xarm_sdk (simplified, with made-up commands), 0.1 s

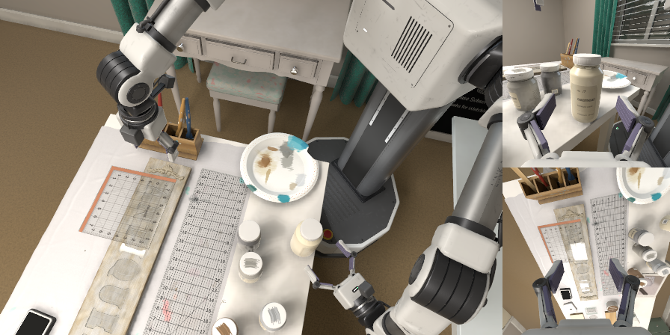R 679 -80 304, 0 -1 -100, -60 80 -1, 76. L 432 265 80, 9 -100 0, -100 -9 0, 96. Camera 717 348 961, -26 -38 -89, -86 52 3
right.set_servo_cartesian([678.7, -79.9, 303.8, -179.7, -0.2, -143.2])
right.set_gripper_position(673)
left.set_servo_cartesian([432.3, 264.5, 79.5, -47.8, -89.6, 142.9])
left.set_gripper_position(850)

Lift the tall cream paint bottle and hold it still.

right.set_servo_cartesian([678.9, -80.3, 303.6, -179.7, -0.1, -143.2])
left.set_servo_cartesian([437.7, 219.2, 79.1, -47.4, -89.7, 142.5])
